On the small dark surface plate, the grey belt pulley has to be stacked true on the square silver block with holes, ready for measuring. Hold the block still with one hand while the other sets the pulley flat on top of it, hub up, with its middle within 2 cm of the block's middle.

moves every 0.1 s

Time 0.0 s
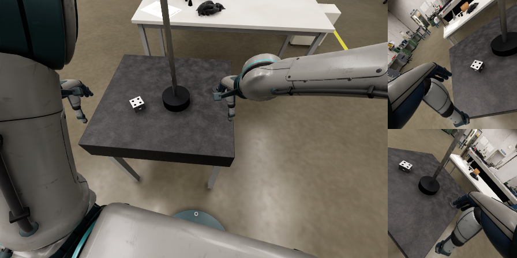C558 R528606342500600499481501598093t515490622i521603619m504605623r487605619l472601598e576510260 L411609342500600499519500402093t515510622i521397619m504395623r487394619l472398598e470508282

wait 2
Ri501500500r500493502l500498501
Ri502500500m501500500r500464501l501481507
Rm502500500r501442485l504457503
Rm502500500r503440464l509440482
Ri501500500r504462462l509452467
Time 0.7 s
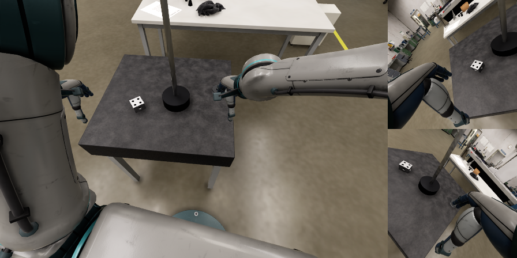C558 R528606342500600499481501598093t515490622i523603619m505605623r487557615l474570605e576510260 L411609342500600499519500402093t515510622i521397619m504395623r487394619l472398598e470508282

Rr503484473
Rr501498490l502495487
Rr500499495l502499498
Rl501499498 Lm500501500
Rr500499497 Li498500500m500515501r500508502l500502501
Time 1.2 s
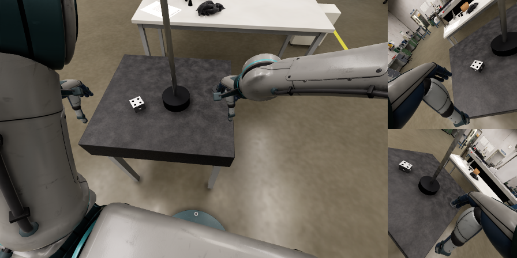C558 R528606342500600499481501598093t515490622i524603619m506605623r491532580l481533574e576510260 L411609342500600499519500402093t515510622i521397619m504395623r487394619l472398598e470508282

Li496500500m500539494r500536501l501519507
Rl501500498 Li495500500m501557477r501558485l504543503
Rl501500499 Lm502550466r503560464l508560482
Lm502529471r504538462l509548467
Lr503515473l506525471
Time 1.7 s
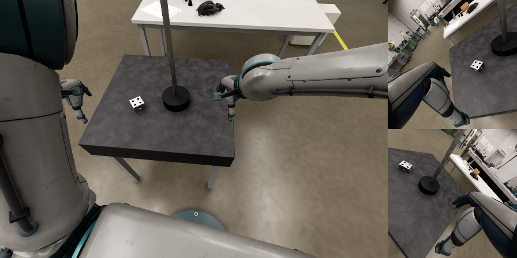C558 R528606342500600499481501598093t515490622i524603619m506605623r491532578l481532571e576510260 L411609342500600499519500402066t515510622i516397619m506460593r490465591l479460587e470508282

Lm501503494l503506487
Rt500501500i500499500m500499500 Lt500499500i500501500r500501495l502502494
R502499507501502502500t500504501m500498501r500499499 L500499504501499498500t500495500i499504501r500501497l501501497
R505499517501505505500t500509502i500496501m500495501r500499496l501500498 L501499510502498494500t500495500
R509498528502507509500t500503500i500500501m500499500r500500499l501500500 L501497516504496490500t500495500
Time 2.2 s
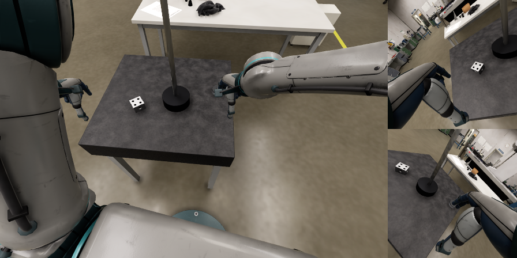C558 R529606346497600500484499599093t515494623i524602619m506603624r491531578l482532570e576511261 L411608344504600501520500402059t515506622i515400619m507463587r491469579l481468571e469508283

R512495538504510512500t500508501i500496502m500495500r500499497l501500498 L501494522505494487500t500495500
R514492543504512514500t500496499i500501500m500502499r500500501l500500501e509514516 L501492524506493485500
R514491543504512514500e512517517 L501491524507494484500t500499500i501498499
R516490544505513515500 L501490524507494484500t500490501i501507502m500501498r500500498l501500498
R515489544505513515500m500501500l501501501 L501489525506493484500t500499500i500501501m500500499r500500499l501500500
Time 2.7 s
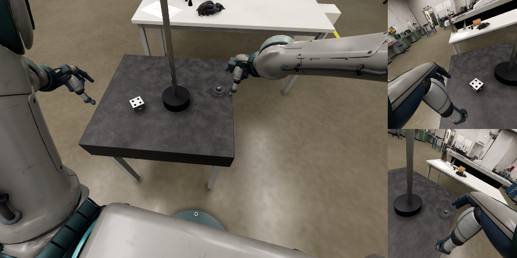C558 R535602369473596510507491599093t515493622i524601620m506603623r491531578l481532570e581519270 L413604357530594514532504405053t515500622i516401620m507464587r491469578l481468570e458508286

R514489543504512514500 L501490524506493484500
R514490543504512514500 L501490523507493485500i499500500
R513491543505512514500 L501491523507493485500t500492500i500508502m500501499r500500499l501500499
R512492543505512514500 L502492524507494485500t501479500i501519503m500502496r500501496l501501497
R511495543505512514500e495524521 L503495524507494484500t500503500i501500500m500500501r499500500l500499501
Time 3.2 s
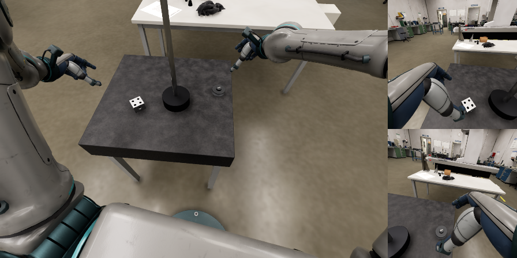C558 R542596393452584525532490594093t515492622i524601620m506603623r491531578l482532570e583530280 L414598371553580530545504411038t515491623i515411622m507464585r492469577l482468569e450510290

R509500541505512513500e492525521 L504500523506494485500i500494499r500500501
R505506536504511512500e487523520 L505505519505494487500l500499502
R500511527503508509500 L506508513504495490500
R497512517503506507500 L505509507503496493500
R497510508502504504500 L502507503503498495500
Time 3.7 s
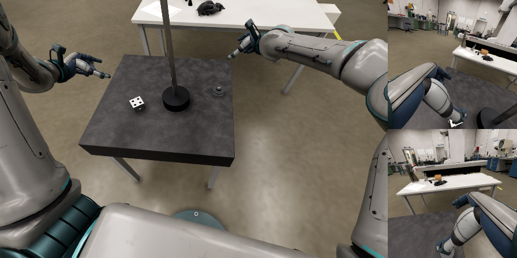C558 R544600410442572538549493587093t515492622i524601620m506603623r491531578l482532570e577542289 L417600380565564542554500416052t515501622i516405621m507464587r492469578l481468570e443514294

R497506503501502502500 L502504501
hold
hold
hold
R500500500
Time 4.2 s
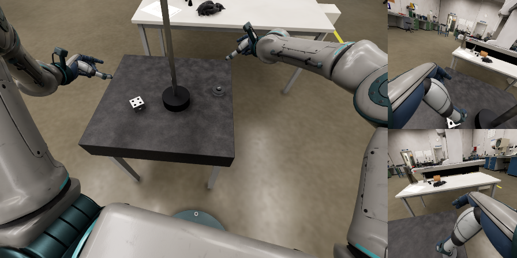C558 R543601411442571540551493586093t515492622i524601620m506603623r491531578l482532570e575542290 L418601381566562543554500416052t515501622i515405621m507464587r492469578l481468570e442515295

R500502500 L499501500
R500506500e499505500 L499505500e498505498
R500511500e499511500 L500511500e498511498
R500516500e500516500 L500517500e500516498
R500520500e499519500 L500521500e500520500
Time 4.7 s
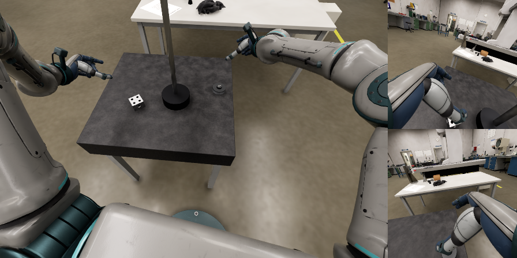C558 R543601411442571540551493586093t515492622i524601620m506603623r491531578l482532570e575542290 L418601380566562543554500416052t515501622i515405621m507464587r492469578l481468570e441515294

R500525500e499522501 L500525500e499522501
R500527500e499523501 L500526500e498523502
R500523500e499521501 L500522500e499521501
R500520500e499520500 L500520500e500520500
R500520500e500520500 L500520500e500521500
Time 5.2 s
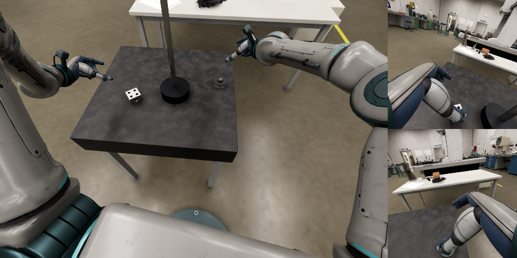C558 R543603411442571540551493586093t515492622i524601620m506603623r491531578l482532570e574543290 L418603380566562543554500416052t515501622i515405621m507464587r492469578l481468570e441517295

R500519500e500520500 L500520500e501520499
R500521500e500521500 L500522500e500521500
R499520500e500521500 L500521500e501521500
R499521500e500522500 L500521500e501521500
R500520500e500521500 L500520500e500520499
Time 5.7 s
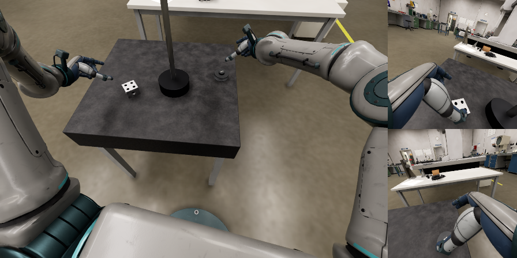C558 R543603411442571540551493586093t515492622i524601620m506603623r491531578l482532570e574542290 L418603380566562543554500416052t515501622i515405621m507464587r492469578l481468570e441515295

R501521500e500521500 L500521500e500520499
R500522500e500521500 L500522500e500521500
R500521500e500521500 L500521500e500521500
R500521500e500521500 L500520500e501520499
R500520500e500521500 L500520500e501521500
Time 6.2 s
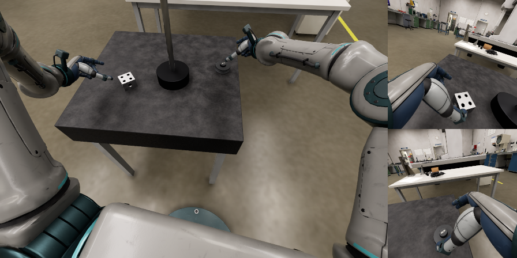C558 R543603411442571540551493586093t515492622i524601620m506603623r491531578l482532570e574542290 L418603380566562543554500416052t515501622i515405621m507464587r492469578l481468570e441515295

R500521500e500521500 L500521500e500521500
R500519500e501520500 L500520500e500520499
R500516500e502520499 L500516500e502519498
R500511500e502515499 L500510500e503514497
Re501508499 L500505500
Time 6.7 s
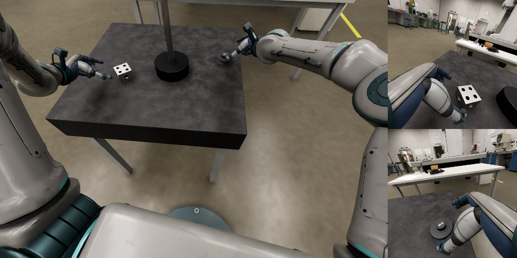C558 R543601411442571540551493586093t515492622i524601620m506603623r491531578l482532570e575542290 L418601380566562543554500416052t515501622i515405621m507464587r492469578l481468570e441515294

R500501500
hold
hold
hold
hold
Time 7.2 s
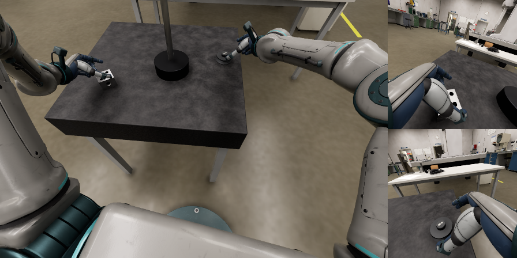C558 R543601411442571540551493586093t515492622i524601620m506603623r491531578l482532570e575542290 L418601380566562543554500416052t515501622i515405621m507464587r492469578l481468570e441515294

hold
hold
L493498494
L484496487500499500500
L476496480
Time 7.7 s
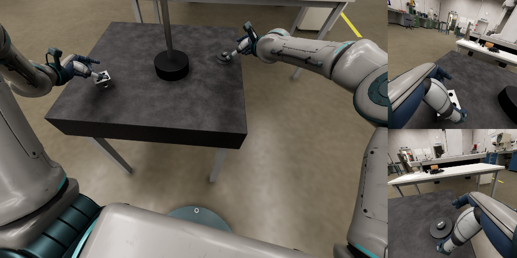C558 R543601411442571540551493586093t515492622i524601620m506603623r491531578l482532570e575542290 L414600378566562543555500416052t515501622i515405621m507464587r492469578l481468570e440514292

L472498477
L474500479
L479503482
L487505488
L492506493e497503504
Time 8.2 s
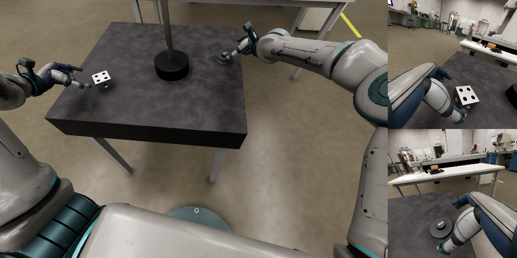C558 R543601411442571540551493586093t515492622i524601620m506603623r491531578l482532570e575542290 L403601368566562544555500417052t515501622i515405621m507464587r492469578l481468570e433513289

L496503497
hold
hold
hold
L503505503
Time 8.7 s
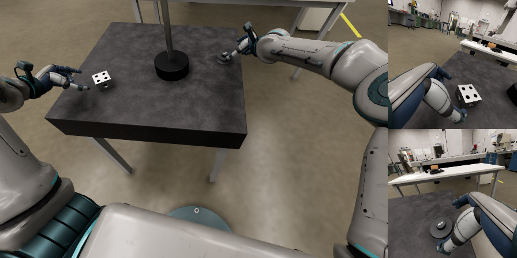C558 R543601411442571540551493586093t515492622i524601620m506603623r491531578l482532570e575542290 L402602367566562544555500417052t515501622i515405621m507464587r492469578l481468570e433514290

L506510506
L509514509500501500500t500495500i500505501m500500499r500500499l501500500
L511516509t500496500i500504501m499500500r499500500
L513516509500501500500t500496500i500504501
L512514508t500491500i500508501
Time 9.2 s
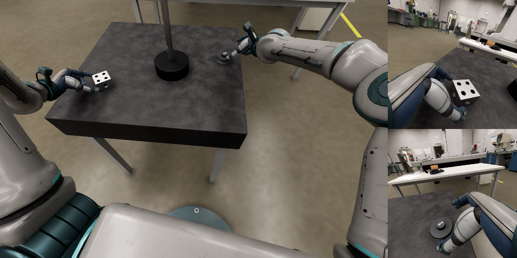C558 R543601411442571540551493586093t515492622i524601620m506603623r491531578l482532570e575542290 L408609371566562542554500416045t515497622i516409622m506464587r491469578l482468570e432518294

L509510506t500490500i500511501
L507508504t500491500i500511501m501500500r501500499
Lt500493499i499509500
Lt500495500i499501500
Lt500502500i500505500
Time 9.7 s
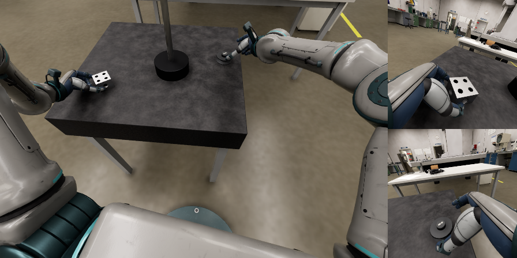C558 R543601411442571540551493586093t515492622i524601620m506603623r491531578l482532570e575542290 L410612373566562542554500416031t515488622i515419623m507464587r492469578l482468570e432519296

Lt500495500i501513500m500501496r500501496l501500498
Lt501487498i502521498m500502496l501501496
Lt501483497m500502496r500501496l502501496
R500501500 L501500500t500475495i502523496m500502496r500501496l502501496
R498506502 L505500497m500502496r500501496l501501496
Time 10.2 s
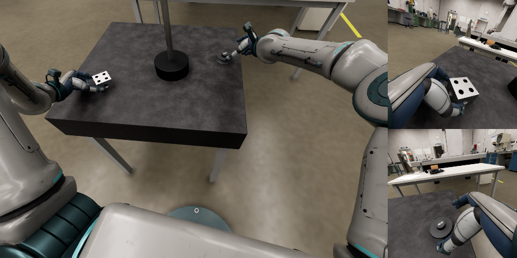C558 R543601411442571540551493586093t515492622i524601620m506603623r491531578l482532570e575542290 L410612373566562542554500416029t516488622i515423623m507466581r492470573l484469564e432519296

R495511504t500501500 L509500494t500478496m500501496r500501496l501501496
R492516506t500506501i500497501m500496501r500500499l501500500 L514500491m500501496r500501496l501501496
R490518507501501500500t500504500i500496501m500495500r499500500 L517500489500501500500m500501496r500501496
R489519508i500496501r499500500 L518501488m500501496r500501496l500500498
R489516508t500507499i500491502m500492499r499500500l500500501 L516501489m500501496r500501496
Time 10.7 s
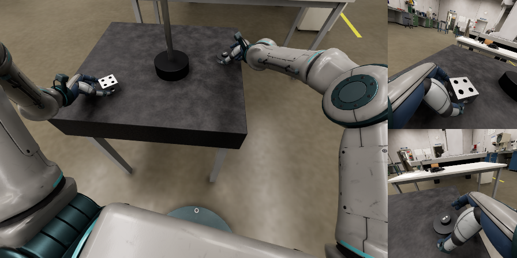C558 R538610414442571541551493585086t515497622i524597621m506598623r491531578l482532570e569547294 L418612367567562542553500415028t516488623i514423623m507468575r492472568l484470559e436516294

R492512506t500510500i500493502m500489500r501500500 L514500491
R494509504t500511500i500488502m500488500 L512500492t499478495m500500497r500500496l500499499
Rt500510500i500487501m500488500 L508500495
Rt500506500i500488500m500489500r500500499 L505500497
Rt500510499i499495500m500495499r500499497l501500499 Li503524496m500499498r499499497l501499499
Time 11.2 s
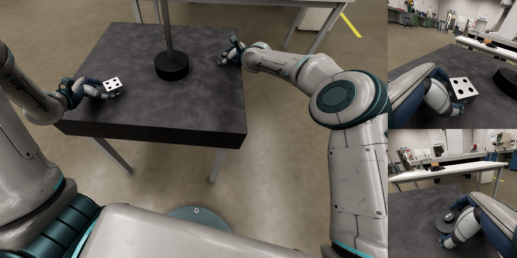C558 R536613416442570541552493585065t516504622i524585623m506584623r492531578l482532571e566551295 L423612364567562542553500415027t515488622i514423623m507468571r492472565l483469557e438514292

Rt501526497i499491501m500491498r500499496l501499496
Rt502538493i498485501m500486497r500499496l502499496
Ri499483500m500484497r500499496l502499496
Rt502538491i498479498m500480496r500499496l502500496
Rr500499496l501499496
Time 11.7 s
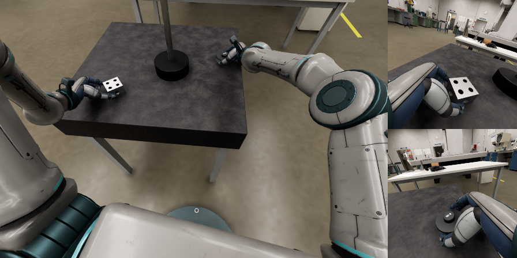C558 R536613416442570541552493585063t516508622i524586623m506585623r492530573l483531565e566551295 L423612364567562542553500415028t515488622i514423623m507467570r492471564l483469556e438514292

Rr500499496l501499496
Ri499479499r500499496l501499496e509505500
R500501501t501537491r500499496
Rr500499496e509507500
R500501501500500500500r500499496l500501499
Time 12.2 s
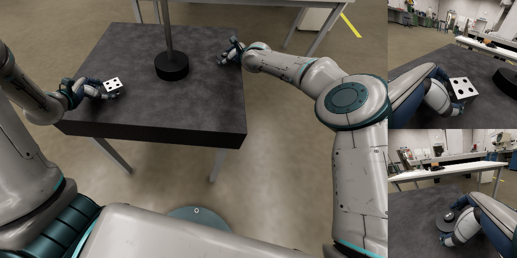C558 R536614416442570541552493585063t516508623i524586623m506585623r492528568l484530559e570554295 L423612364567562542553500415028t515488622i514423623m507467570r492471564l483469556e438514292

Re512511499
R500501500500500500500e515514499
Rr499500497l500501499e514514499 Lt498478495i504524496r500500499
Re513516499
R500502501e510517499
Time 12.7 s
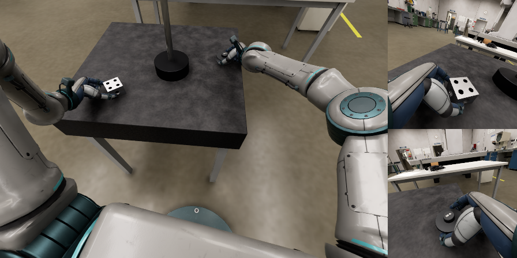C558 R536613416442570541552493585063t516508623i524586623m507585623r492528565l483531557e577560295 L423612364567561542553500415028t515488622i516423623m507467570r492471564l483469556e438514292

Re509518499 L500500500500500500500
Re509520499
R501499499r500501498
R500495498e506503498
R497488491
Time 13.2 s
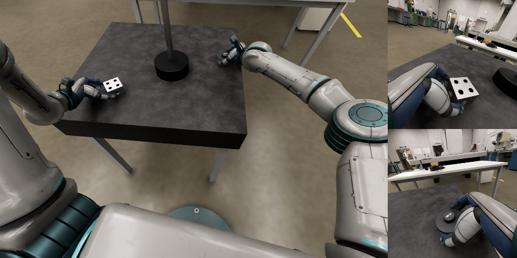C558 R536612415442571541552493585063t514508623i524586623m507585623r492528564l483531556e581567294 L423612364567561542553499415028t514488622i516423623m507467570r492471564l483469556e438514292

R493482480500499501500
R489479469500497500500
R484480461500495500500e528483482
R480482456500494500500e527486481
R476484455500493501500e522488483
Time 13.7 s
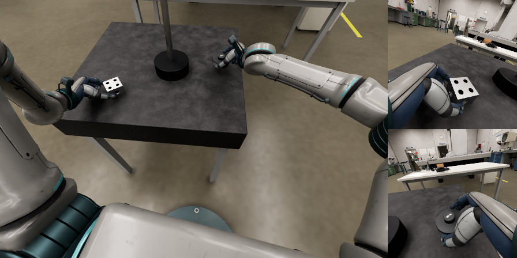C558 R529603398440570538547493588063t513508623i524586623m507586623r492529564l483531556e593558286 L423612364567561541553499415028t514488622i516423623m507467570r492471564l483469556e438514292

R472486457500492500500t505537491e516489486 Lt500478495
R469487459499492500500e511490489 L500501500
R467488460499491500500
R464489463500491500500
R461490467500491500500
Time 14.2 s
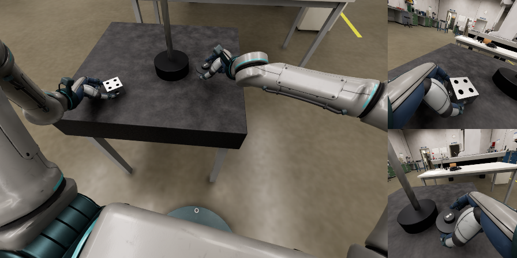C558 R511596374435570528532492594063t514508623i524585623m507585623r492529564l483531556e599553281 L423612364567561542553499415028t515488622i516423623m507467570r492471564l483469556e438514292

R459490469499490500500t506537491
R457491473499490500500
R454491476500490501500
R453493482500491501500
R451493486500491500500e475497515
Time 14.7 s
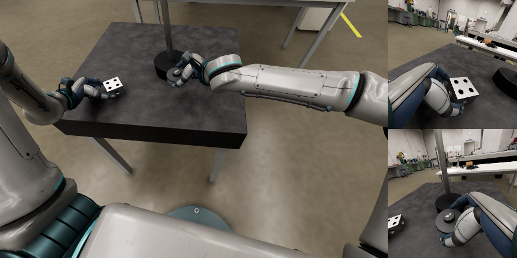C558 R489593362431570517517493598063t516508623i524586623m507585623r492529564l483531556e592549285 L423612364567562541553499415028t515488622i516423623m507467570r492471564l483469556e438514292

R450494490500491500500
R449496493500491500500
R449496498500492500500
R449497503500493500500
R450499507500493501500e457507513
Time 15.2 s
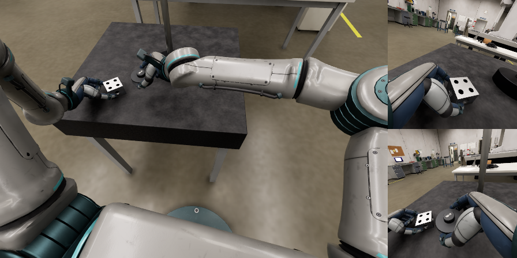C558 R458591359429571505500493600063t516508623i524586623m507585623r492529564l483531556e572548293 L423612364567562541553499415028t515488622i516423623m507467570r492471564l483469556e438514292

R450502510500493501500e455512512
R452504514500495500500e452514509
R453506516501496500500
R461510515501498501500
R469512513
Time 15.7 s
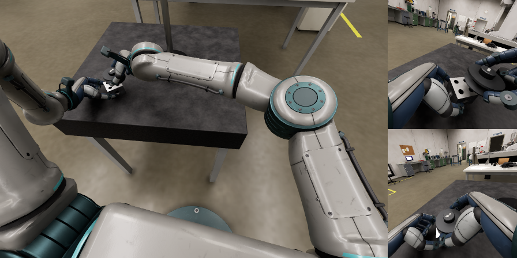C558 R434595366429570498491494599063t516508623i524586623m507585623r492529564l483531556e547556297 L423612364567562541553499415028t515488622i516423623m507467570r492471564l483469556e439514292

R479512509
R488510505 Lt500478495
R496506502
R500502501
R501500501
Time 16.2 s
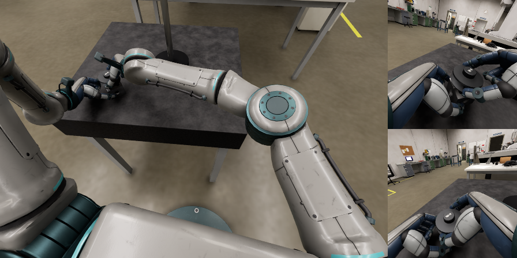C558 R428599367429570499492493599063t516508623i524586623m507585623r492529564l483531556e538560296 L423612364567562541553499415028t515488622i516423623m507467570r492471564l483469556e438514292

hold
hold
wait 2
R501501499
R501504499
R502505499
